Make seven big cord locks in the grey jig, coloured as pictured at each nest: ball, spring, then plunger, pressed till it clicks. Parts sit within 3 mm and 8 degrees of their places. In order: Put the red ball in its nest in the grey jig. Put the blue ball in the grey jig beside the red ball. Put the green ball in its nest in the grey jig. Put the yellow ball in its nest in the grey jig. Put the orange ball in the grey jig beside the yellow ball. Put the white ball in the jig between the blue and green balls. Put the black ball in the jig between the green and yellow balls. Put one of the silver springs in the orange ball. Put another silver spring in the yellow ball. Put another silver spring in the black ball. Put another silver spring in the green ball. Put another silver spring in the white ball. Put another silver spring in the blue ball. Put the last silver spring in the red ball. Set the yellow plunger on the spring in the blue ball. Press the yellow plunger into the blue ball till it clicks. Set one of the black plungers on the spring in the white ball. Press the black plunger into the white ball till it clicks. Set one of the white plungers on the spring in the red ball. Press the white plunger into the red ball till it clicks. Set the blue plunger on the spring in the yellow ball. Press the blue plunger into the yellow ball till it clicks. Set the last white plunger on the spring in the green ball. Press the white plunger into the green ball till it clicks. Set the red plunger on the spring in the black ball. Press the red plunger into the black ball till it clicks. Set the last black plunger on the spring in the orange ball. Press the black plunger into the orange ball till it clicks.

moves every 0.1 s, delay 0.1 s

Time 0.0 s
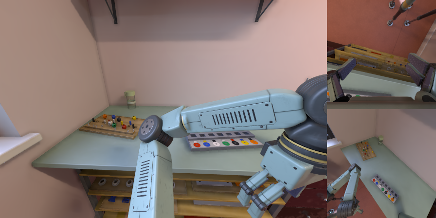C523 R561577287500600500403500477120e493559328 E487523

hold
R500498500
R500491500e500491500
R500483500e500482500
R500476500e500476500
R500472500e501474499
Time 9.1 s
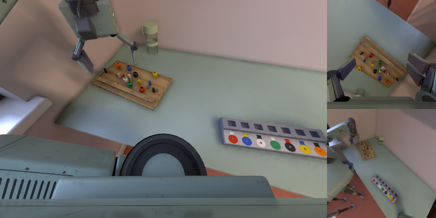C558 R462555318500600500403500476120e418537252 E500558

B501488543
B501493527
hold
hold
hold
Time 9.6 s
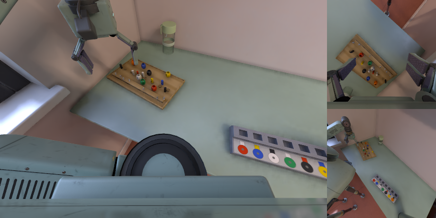C558 R462555318500600500403500476120e418537252 E500558

hold
hold
E497500
E479500
E449499
E420498
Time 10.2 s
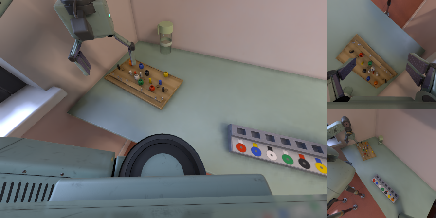C558 R458555317500600500404500472120e417537249 E498558

E406497
E415498
E442498
hold
hold
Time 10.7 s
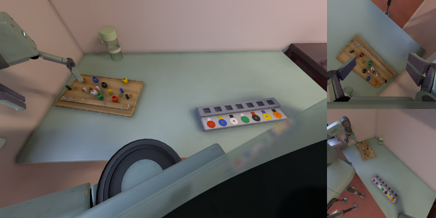C557 R428555294500600500422500437120e417537215 E474557

hold
hold
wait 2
R495501510500503500500
R490502521500505500500
R485504532500507499500
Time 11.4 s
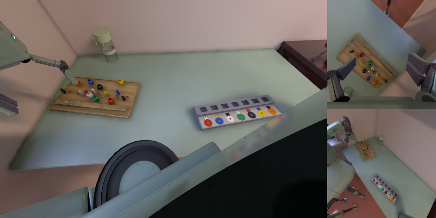C557 R426555293500600500423500436120e416537215 E473557

R483504535500509500500e490501531
R481504538501510500500e491500534
R480505540501510501500
R480505540501510501500
R482505537500509501500
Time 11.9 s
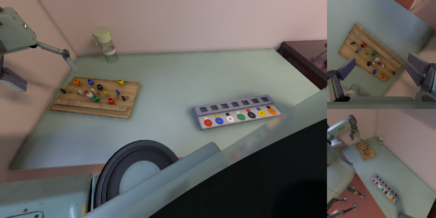C557 R417558311501600500414500449120e411538232 E473557

R484503533500508500500
R487503527501507500500
R492502516501504501500
hold
hold
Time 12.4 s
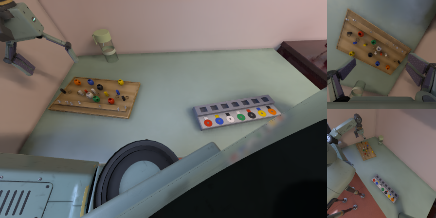C557 R409559326501600499408500461120e409540246 E473557

hold
R503501500501497500460
R507503499500493500460
R513510498500488500460
R519518497500484500460e501499489
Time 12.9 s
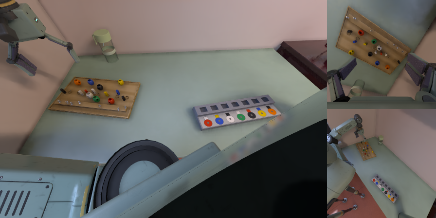C557 R411560326500600500410500457116e409539246 E473557

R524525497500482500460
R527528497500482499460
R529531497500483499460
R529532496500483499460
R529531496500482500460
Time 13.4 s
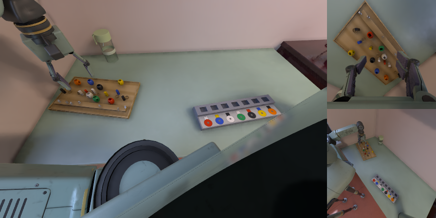C557 R423572325500600500427500431073e409540240 E473557

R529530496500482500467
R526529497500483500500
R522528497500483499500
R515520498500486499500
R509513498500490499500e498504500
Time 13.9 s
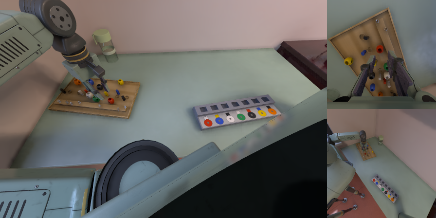C557 R437588323500600500452499412030e409540238 E473557

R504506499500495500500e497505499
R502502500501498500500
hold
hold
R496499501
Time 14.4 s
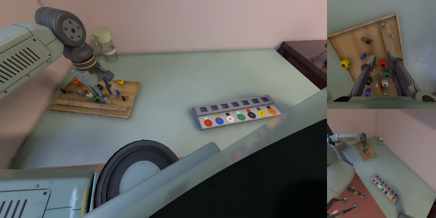C557 R440592323500600500461500408030e409542238 E473557

R492499502
R486499503499499500500
R483500504499498500500
R485501504
R490501503
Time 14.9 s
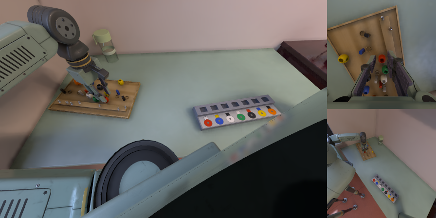C557 R435592324500600499462500408030e408542238 E473557

R495501501
hold
R499500500
hold
R500500500
R501504500501499500500
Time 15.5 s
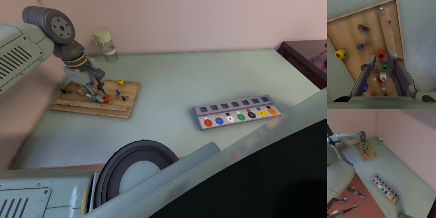C557 R432592325500600500462500407030e408543238 E473557

R501509501
R501513500
R500513500
R500511500
R500507500
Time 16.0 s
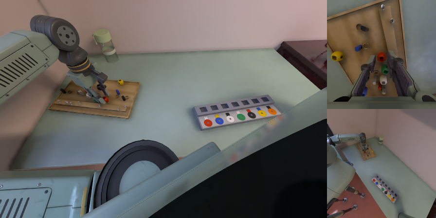C557 R432596325500600500463500407031e407545238 E473557

R500504500
hold
hold
R500500500500500500487
hold
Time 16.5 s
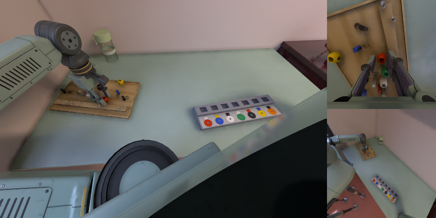C557 R432598325500600500463500407030e407546238 E473557

hold
hold
hold
hold
R500500500500500500496
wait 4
R500493500
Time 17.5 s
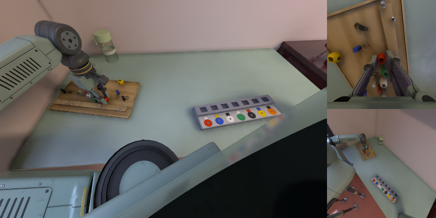C557 R432598325500600500463500407021e407546238 E473557

R500484500
R501474500
R504469500500499500500
R513473498499497500500
R523480497499495500500
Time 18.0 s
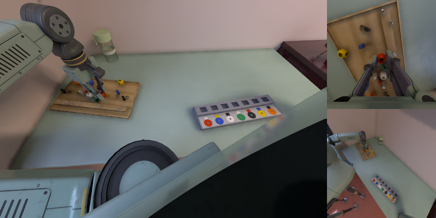C557 R433589325500600501464501407021e408542238 E473557

R536489496500493500500e501497510
R546496494500493500500e500499513
R552500493500493499500e502494515
R555500493500492499500e501497522
R556500493500492499500e499504532
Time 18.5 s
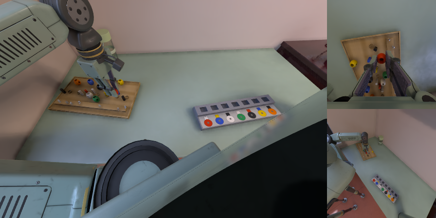C557 R455583322499600500476500403021e410537246 E473557

R556501493500493499500e501503536
R555501493499493499500e505499539
R557500493500493499500e509497543
R557500493500492499500e512499549
R556500493500492499500e516500552
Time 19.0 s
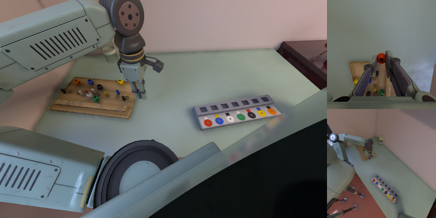C557 R481583319499600500488500401021e412537262 E473557

R556500494500493499500e521504558
R557500493500493499500e527503559
R556500493500493499500e532503558
R555500493500492499500e538505557
R556502494500492499500e543504554
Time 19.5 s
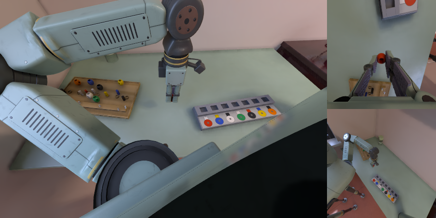C557 R510583315499600500501500400021e424537291 E473557

R555503494500492499500e547501547
R550505494500493499500e546505541
R544507494500493499500e542504532
R532506496500494499500e531503521
R519504498500495499500e519502512
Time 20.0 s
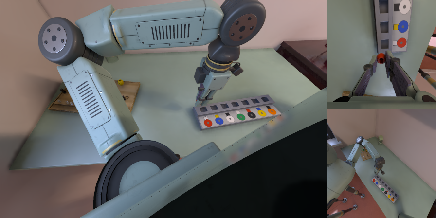C557 R537585312500600500515500401021e448538315 E473557

R508502500e508504506
hold
R500500500
hold
R500502500
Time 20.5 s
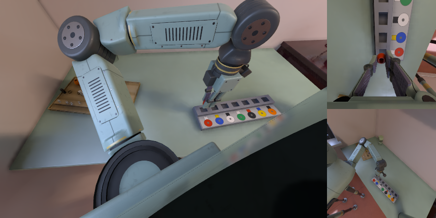C557 R542586311501600500519500402021e453539318 E473557

R500510499
R500518497
R500520497
R500517499
R500512500
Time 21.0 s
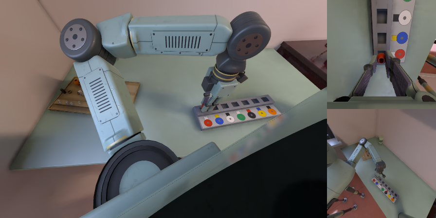C557 R542592310500600500519500402021e452541319 E473557

R500508500
R500504500
R500503500500500501500
hold
hold
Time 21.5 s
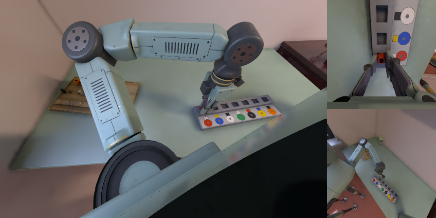C557 R542595310500600500519500402021e452542320 E473557

R500502500500500500510
R500500500
R500495500
R499487500
R497479501500501500500
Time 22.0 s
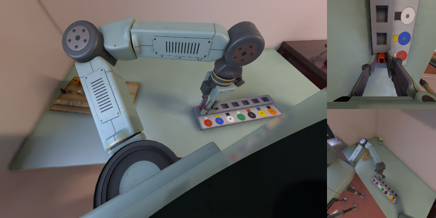C557 R542594310500600500519500402031e453541319 E473557

R492475502500502500500
R482482505500504500500
R470492510500507500500
R458499514500508500500
R450500516500508500500e456518475
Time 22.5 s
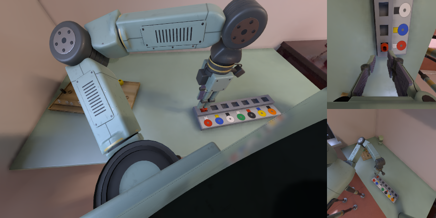C557 R535586313500600500513500401031e446542316 E473557

R446500517500508501500e453509464
R445500517500508501500e456502456
R443500518500509501500e459499451
R445500518500509501500e466498453
R444500518500508501500e471497453
